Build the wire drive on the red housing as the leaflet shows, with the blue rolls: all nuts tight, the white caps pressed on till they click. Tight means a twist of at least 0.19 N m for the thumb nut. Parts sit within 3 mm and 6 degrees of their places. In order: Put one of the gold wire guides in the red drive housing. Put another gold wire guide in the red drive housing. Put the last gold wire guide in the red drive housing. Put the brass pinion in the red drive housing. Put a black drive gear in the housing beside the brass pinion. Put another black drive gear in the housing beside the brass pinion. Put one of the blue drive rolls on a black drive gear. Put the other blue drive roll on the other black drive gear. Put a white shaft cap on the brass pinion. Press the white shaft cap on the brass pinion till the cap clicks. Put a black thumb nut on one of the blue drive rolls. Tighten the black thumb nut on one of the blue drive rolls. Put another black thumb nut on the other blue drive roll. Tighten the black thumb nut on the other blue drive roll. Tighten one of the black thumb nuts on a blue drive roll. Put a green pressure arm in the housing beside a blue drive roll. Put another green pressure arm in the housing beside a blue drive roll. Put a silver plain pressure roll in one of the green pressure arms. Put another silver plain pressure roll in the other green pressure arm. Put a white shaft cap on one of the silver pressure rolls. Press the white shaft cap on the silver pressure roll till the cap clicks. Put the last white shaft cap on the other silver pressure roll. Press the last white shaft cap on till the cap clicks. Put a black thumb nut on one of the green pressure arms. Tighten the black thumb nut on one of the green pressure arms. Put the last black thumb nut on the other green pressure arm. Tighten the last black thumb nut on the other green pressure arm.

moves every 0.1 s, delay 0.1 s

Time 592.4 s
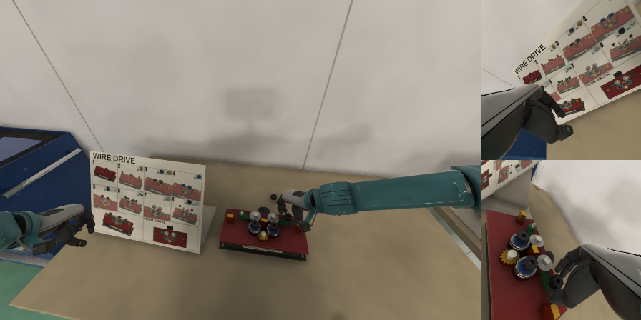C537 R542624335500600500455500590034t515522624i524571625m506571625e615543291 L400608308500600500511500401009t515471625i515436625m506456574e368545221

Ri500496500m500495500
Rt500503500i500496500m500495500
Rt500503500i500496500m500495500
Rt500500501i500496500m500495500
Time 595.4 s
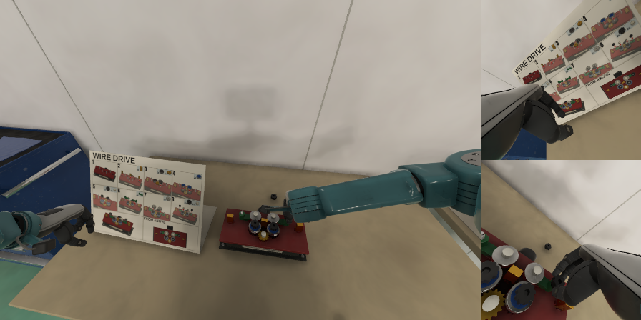C537 R541623335499600500532500595015t508530623i524559624m506563626e602549300 L400608308500600500511500401009t515471625i515436625m506456574e368545221

Rt519534484i497486494m498477488
R500500499
Rt521534484
Rt521535484m493476487
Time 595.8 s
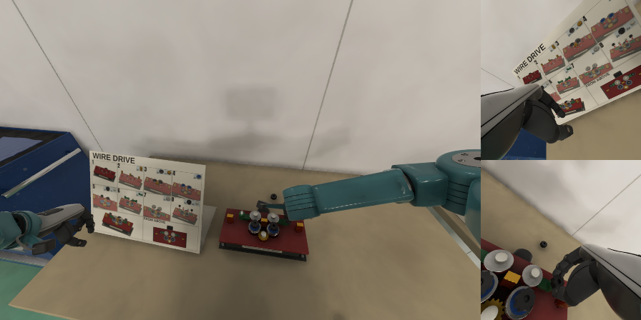C537 R542623335499600500540501592016t508530623i524559624m512563625e600550301 L400608308500600500511500401009t515471625i515436625m506456574e368545221

R498500499500505500500
R498500499500513500500t522535483e489501506
R499500499500519500500
R499500499499521500500
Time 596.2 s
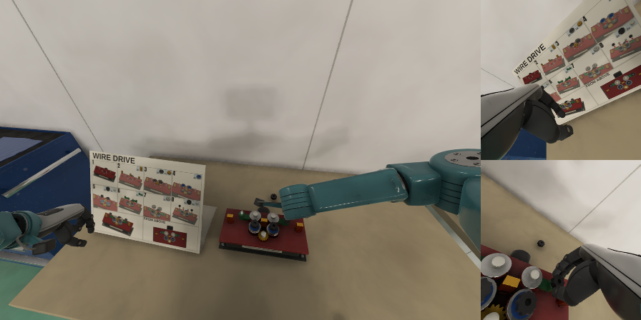C537 R541624335499600500549500587016t508530623i524559624m508563626e598551302 L400608308500600500511500401009t515471625i515436625m506456574e368545221

R499500499499517500500
R500501498499510499500t516534483
R499500494499503500500t491514494i498488496m497480492
Rt489508498
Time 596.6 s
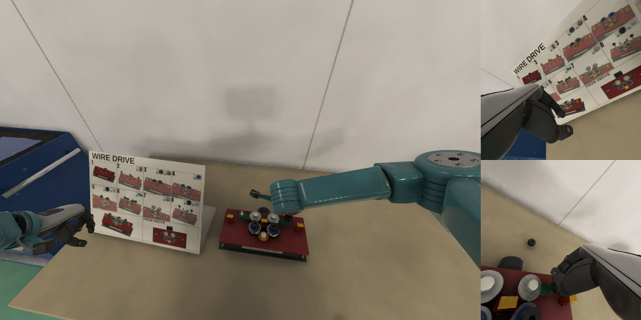C538 R542624336500600500565500576000t532555613i522554622m507558624e593553304 L400608308500600500511500401009t515471625i515436625m506456574e368545220

Ri499488496m499482492
Rt490508497i499486494m503483491
Rt490509496i498485493m504482491
R496500493t493507497i498486494m502483491
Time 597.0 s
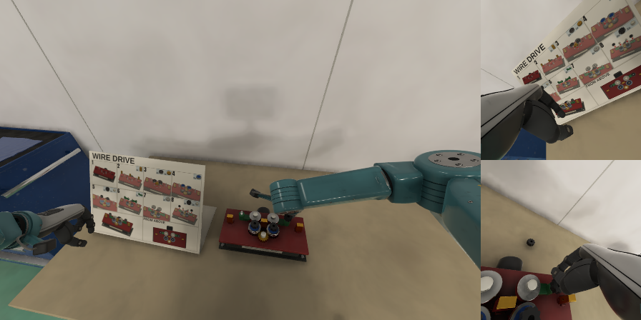C538 R542624336500600500566500576000t531555615i523555624m505556625e593553304 L400608308500600500511500401009t515471625i515436625m506456574e368545220

R495499494t491497502i499494497m499492495
R495499494t490478507i501507501m498505499
R495498494t489469508i501515502m498513500
Ri501515503m499512501
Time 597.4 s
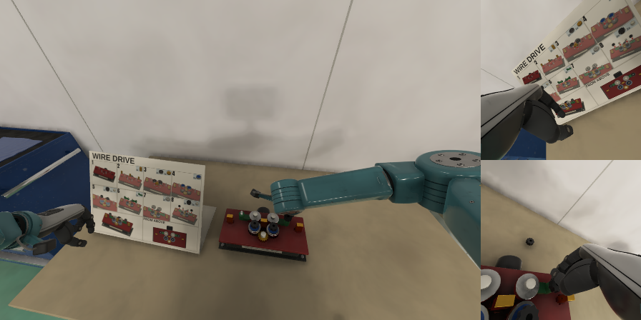C538 R542623336500600500566500575000t530552616i523559625m507560625e594553304 L400608308500600500511500401009t515471625i515436625m506456574e368545221

Rt488469508i501509502m499511501
R502503497t487475505i500502500m499504500
Rt490491502m499500500
Rt496502500m500498500
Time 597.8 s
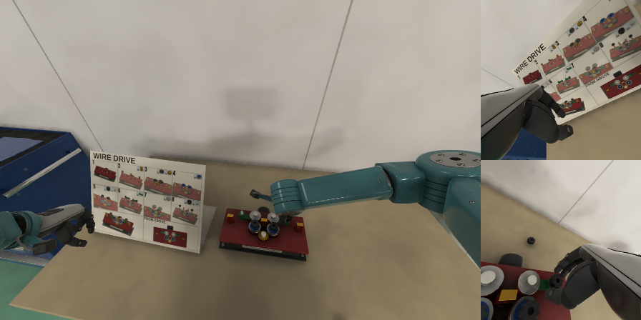C537 R542623335500600499565501576037t517518624i523570626m506571625e594553304 L400608308500600500511500401009t515471625i515436625m506456574e368545221

Rt500507500i501499499
Rt502506500
Rt501501500i500502499m500502500
Ri500503500
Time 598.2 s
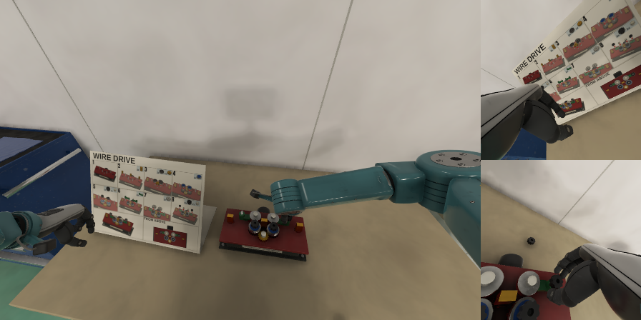C537 R542623335500600499565501576030t515524624i524568625m506569625e594553304 L400608308500600500511500401009t515471625i515436625m506456574e368545221

R500499500
R500494500
R500487500
R500484507500497500500e501487501
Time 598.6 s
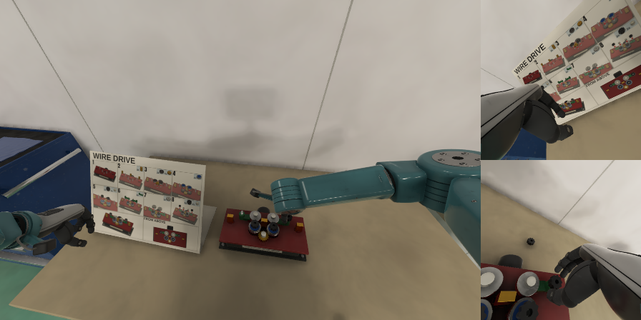C537 R542621335499600499565501576034t515522624i524571625m506571625e594552304 L400608308500600500511500401009t515471625i515436625m506456574e368545221

R499487516500493500500
R498491526500488500500
R497495531500484500500
R498498533501482500500
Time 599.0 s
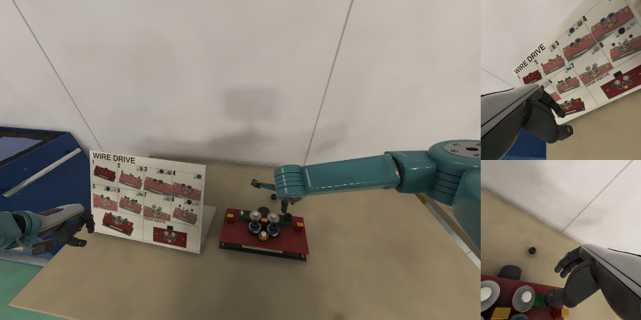C537 R541616343500600499555501583034t515522624i524571625m506571625e595547304 L401608308500600500511500401009t515471625i515436625m506456574e368545221

R498500531501481500500
R498502530501480500500
R498503529501480500500e502497499
R498505528501480500500e502498499
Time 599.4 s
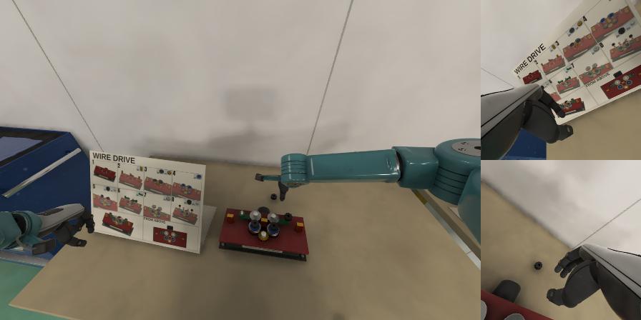C537 R540616355500600500530500595034t515522624i524571625m506571625e597546304 L400608308500600500511500401009t515471625i515436625m506456574e368545221

R498507528500480500500
R498512527500480501500
R498515527501481501500
R498522523501481500500
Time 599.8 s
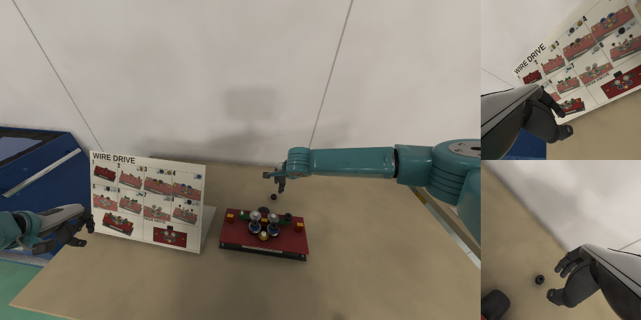C537 R539620367500600500502500600034t515522624i524571625m506571625e597547304 L400608308500600500511500401009t515471625i515436625m506456574e368545221

R498530518501482500500
R499530511500487501500e492513502
R500525505500493501500e493510502
R500516501
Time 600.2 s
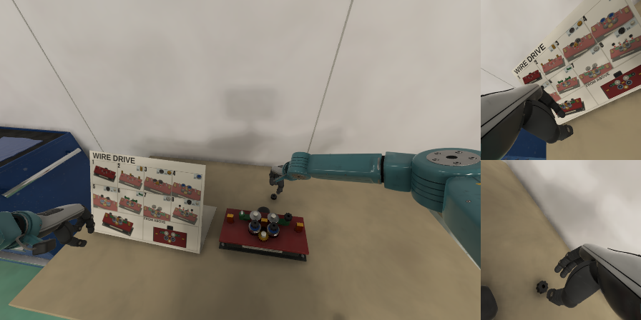C537 R539631374500600500480500598034t515522624i524571625m506571625e593552305 L401608308500600500511500401009t515471625i515436625m506456574e368545221

R500508500501499500500
hold
R500501499500500500500
hold
hold
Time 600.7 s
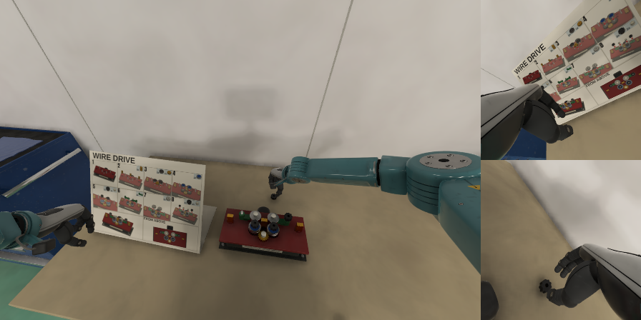C537 R539634374500600501479499598034t515522624i524571625m506571625e592554305 L401608308500600500511500401009t515471625i515436625m506456574e368545221

hold
R499506500
R499513500
R499519500499500500500
R500520501
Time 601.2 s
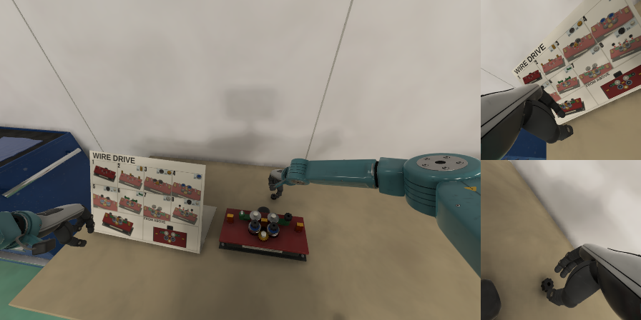C537 R539636374500600500479500598034t515522624i524571625m506571625e591555305 L400608308500600500511500401009t515471625i515436625m506456574e368545221

R500518500
R500513500
R499507500
hold
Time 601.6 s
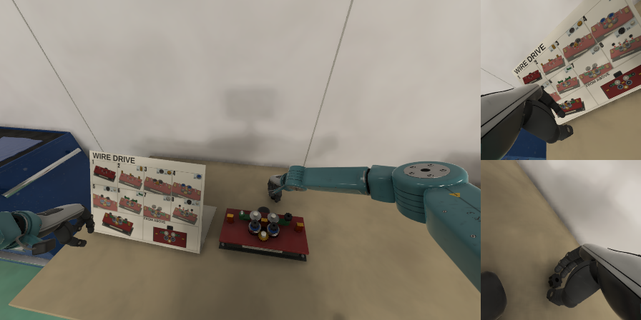C537 R538644374500600499479501598034t515522624i524571625m506571625e589560305 L400608308500600500511500401009t515471625i515436625m506456574e368545221

hold
hold
Rt500505500i500495500m500495500
hold
Ri500495500m500495500
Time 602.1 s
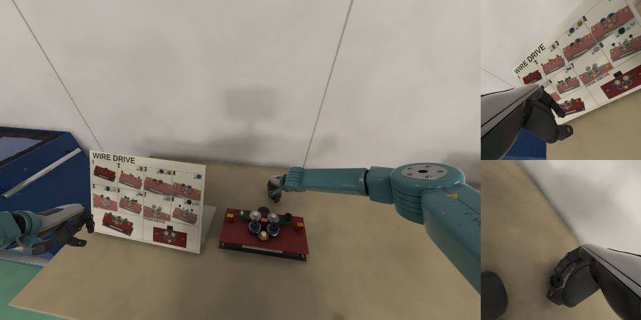C537 R538644374500600500479500598029t515524624i524569625m506569625e589560305 L400608308500600500511500401009t515471625i515436625m506456574e368545221

Rt500504500i500495500m500495500
Rt500504500i500495500m500495500
Ri500495500m500495500
Ri499498499m500498499
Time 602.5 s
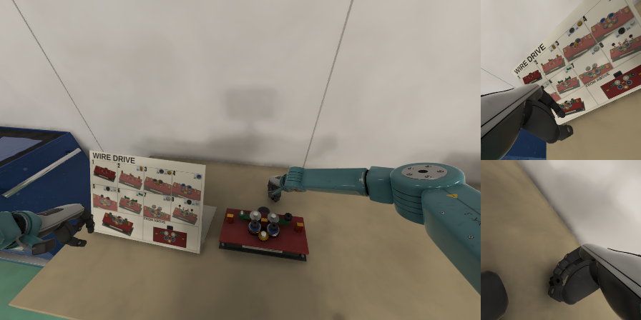C537 R538644374500600500479500598021t515528625i524564626m506564626e589560305 L400608308500600500511500401009t515471625i515436625m506456574e368545221

Rt501514496i499494498m500494497
Rt502523492i498490496m500490495
Rt503526490i498488496m500489495
R500495500500499500500t502525491i498487496m500487495
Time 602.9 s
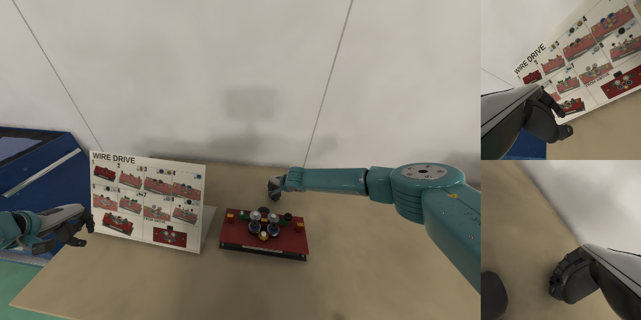C537 R538644374500600500479500598018t515530624i524563625m506563625e589560305 L400608308500600500511500401009t515471625i515436625m506456574e368545221

R500486500500498500500
R497474497500494500500
R492465493500488500500e512475500
R487464488500484500500e512473499
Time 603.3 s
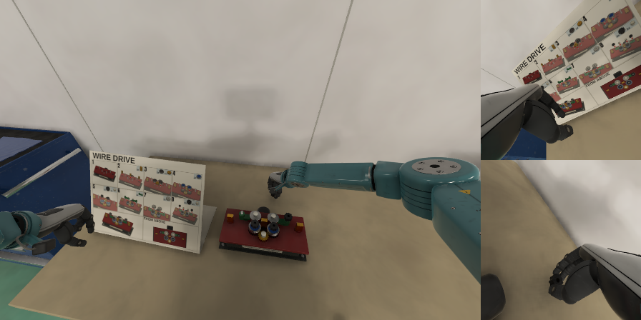C537 R538637373500600500473500596017t515530624i524562625m507563625e591557305 L401608308500600500511500401009t515471625i515436625m506456574e368545221

R483470483500482500500e509477499
R480476481499481500500
R479481480499481500500
R479484480500481501500
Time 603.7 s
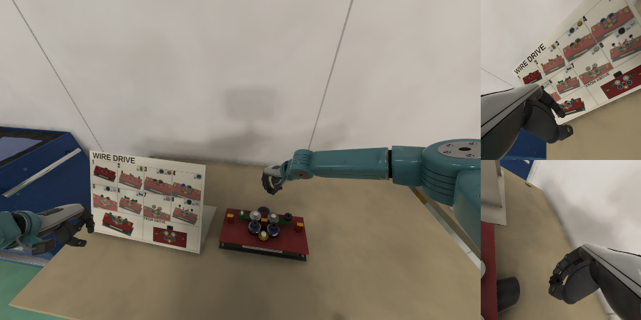C537 R530625366500600500449500586017t515530624i524562625m507563625e595547304 L400608308500600500511500401009t515471625i515436625m506456574e368545221

R480486480500480501500
R479488480499480500500
R478489480499481500500
R477490479500481500500
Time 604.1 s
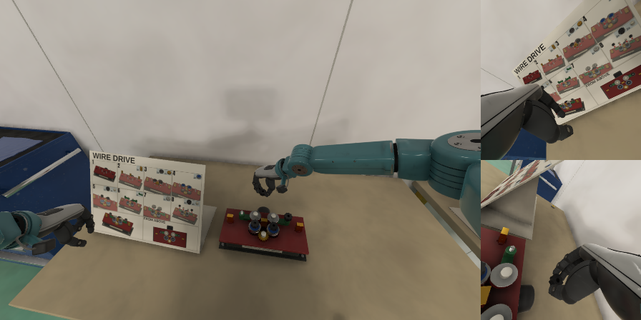C537 R522619357500600500427500568017t515530624i524562625m507563625e595543304 L400608308500600500511500401009t515471625i515436625m506456574e368545221

R477490478500481500500
R475492476500481500500e491495504
R473493474499481500500
R474495474499483500500
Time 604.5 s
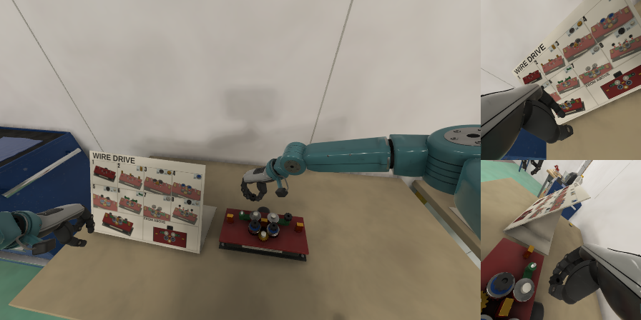C537 R512616348500600500411500546017t515530624i524562625m507563625e593542305 L400608308500600500511500401009t515471625i515436625m506456574e368545221

R478500477500487500500
R484505485500492500500
R492510493
R498510498
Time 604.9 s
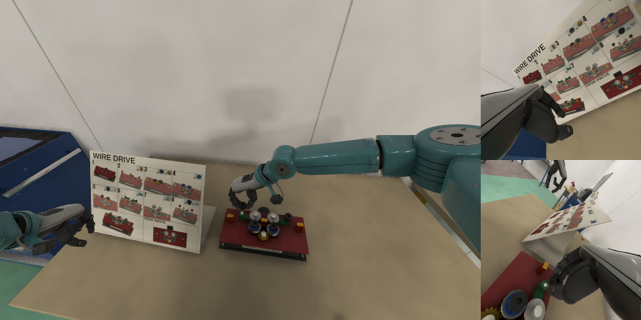C537 R504616340501600500405501530017t515530624i524562625m507563625e589542307 L400608308500600500511500401009t515471625i515436625m506456574e368545221

R500507500
hold
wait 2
R501500500
hold
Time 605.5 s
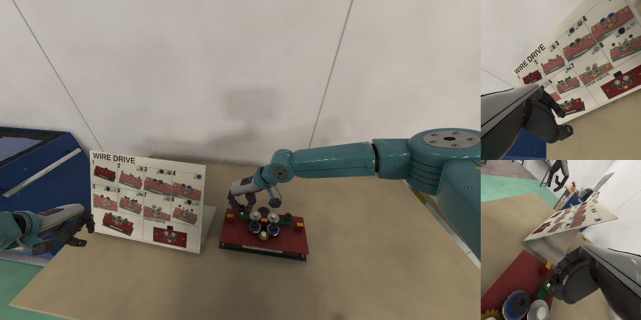C537 R503619340501600500405501531017t515530624i524562625m507563625e588544307 L401608308500600500511500401009t515471625i515436625m506456574e368545221

hold
hold
R500501500501500501500
R500503501
R500505500
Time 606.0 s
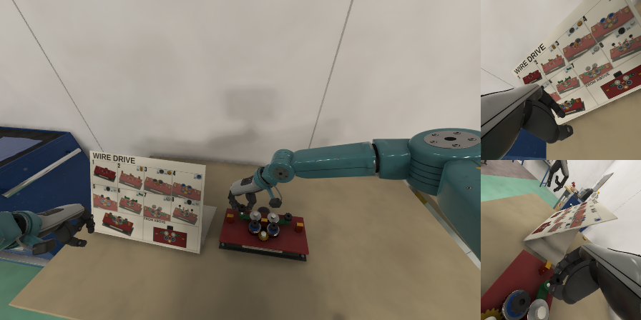C537 R504619340500600500405500531017t515530624i524562625m507563625e588544307 L400608308500600500511500401009t515471625i515436625m506456574e368545221

R500506500
R500506500
R500506500
R500505500
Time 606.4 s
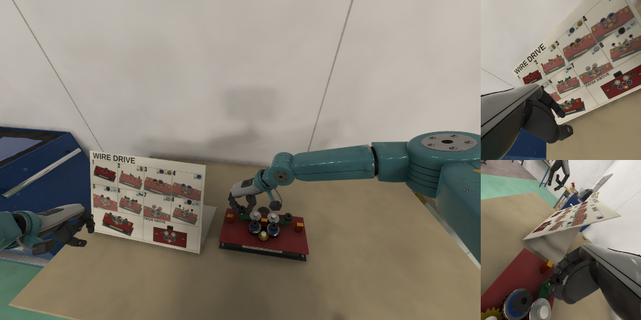C537 R504621340500600500405500531017t515530624i524562625m507563625e588546307 L400608308500600500511500401009t515471625i515436625m506456574e368545221

hold
R500501500
hold
hold
R500501500500512500500
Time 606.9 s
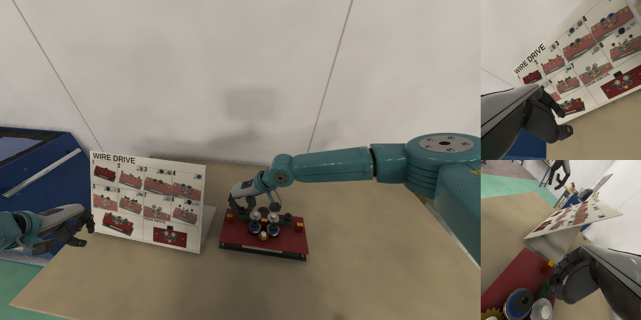C537 R504622340500600501405499531017t515530624i524562625m507562625e588546307 L400608308500600500511500401009t515471625i515436625m506456574e368545221

R500501500500524500500e503499499
R500501499500529500500
R500502500499533500500t504525491m498487494
R500502500499542500500
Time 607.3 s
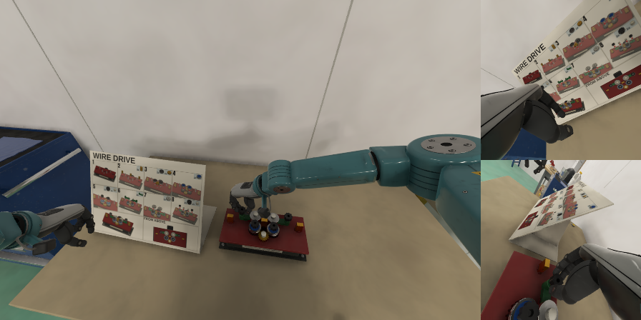C537 R504622340500600500419500559017t515530624i524562625m507563625e589547307 L401608308500600500511500401009t515471625i515436625m506456574e368545221

R500501500500551500500e484522503
R500501500501556501500
R500501500500557500500e461518507
R500501501500557500500 L500500500
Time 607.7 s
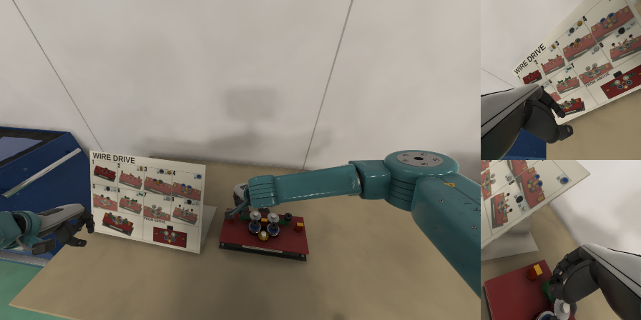C537 R504622340499600500478499598017t516530624i524562625m505562625e583555308 L401608308500600500511500401009t515471625i515436625m506456574e368545221

R500501500500552500500e455514503
R500501500500533499500t502525491m500489495
R500501500500513499500
hold
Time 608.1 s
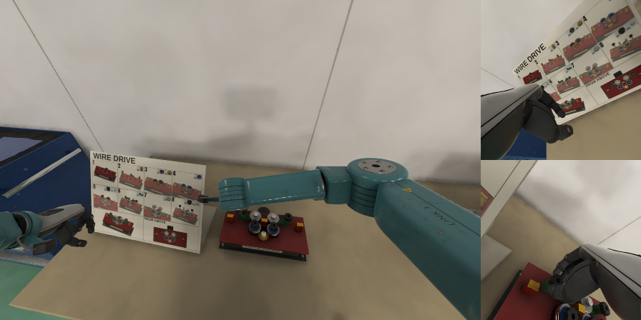C537 R504622340499600500536500593017t516530624i524562625m505562625e567561309 L401608308500600500511500401009t515471625i515436625m506456574e368545221

hold
Rt501524491i498489496m500490495
R500500500t500512497i499495498m500495498
Rt500499500i500501500m500499500
Rm500501500
Rt500498500i500501500m500501500
R500499500t500499500i500502500m500502500
R500498500t500497500i500503500m500503500
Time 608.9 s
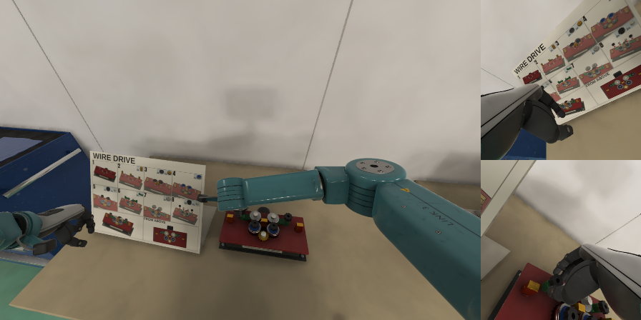C537 R503622340499600501537500593022t516527624i524564625m505563625e566561309 L400608308500600500511500401009t515471625i515436625m506456574e368545221

R500497500t500491500i500510500m500510500
R499496501499497500500t499487500i500514500m501514500
R499497501499479500500t499485500i500517500m501517500
R500499500500459500500e535488499
